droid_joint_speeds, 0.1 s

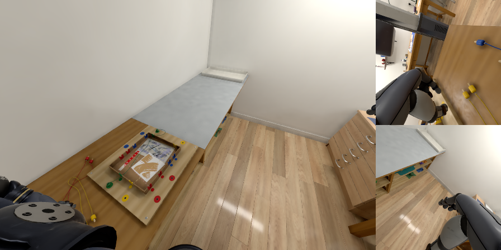R joints -1 128 26 112 113 -64 37, 460 -309 1279, 0 0 -100, 100 0 0, 96, tips 15 -12 123, 21 106 124, 4 106 125, -13 107 122, -28 104 102. L joints 26 124 -99 112 -9 57 -23, 126 468 915, 49 -18 -85, 39 92 2, 14, tips 16 -27 124, 15 -67 125, 6 -44 74, -10 -40 66, -21 -39 60. Torso joints 724. Base. Head 20 40. Camera 130 29 1445, 72 26 -64, 34 -94 0

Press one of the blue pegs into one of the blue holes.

[0.01, 0.00, 0.00, 0.01, 0.00, 0.00, 0.00, 0.00, 0.000, 0.000, 0.000, 0.000, 0.000, 0.000, 0.000, 0.000, 0.000, 0.000, 0.000, 0.000, 0.000, 0.000, 0.000, -0.04, -0.07, -0.06, -0.12, -0.40, 0.20, -0.46, 0.85, 0.000, 0.000, 0.000, 0.000, 0.000, 0.000, 0.000, 0.000, 0.000, 0.000, 0.000, 0.000, 0.000, 0.000, 0.000, 0.000, 0.000, 0.000, 0.00, 0.00, 0.00]
